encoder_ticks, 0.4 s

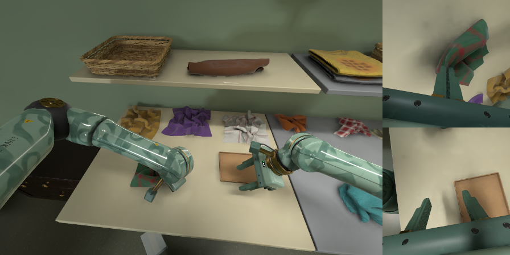R joints 53 56 -68 123 96 -73 -13, 379 -139 933, 6 50 -86, 100 1 8, 60. L joints 85 22 -113 117 92 -111 98, 378 129 884, 26 30 -92, 60 70 39, 2. Torso joints 368. Base. Head 6 46. Camera 136 8 1406, 69 7 -72, 10 -100 0
2653,2685,1280,3444,3140,1214,1905,60,3013,2303,758,3377,3096,787,3158,2,368,0,0,2048,2112,2569

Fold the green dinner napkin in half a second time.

2653,2686,1280,3444,3140,1214,1904,60,2979,2235,727,3349,3078,770,3228,0,368,0,0,2048,2112,2570
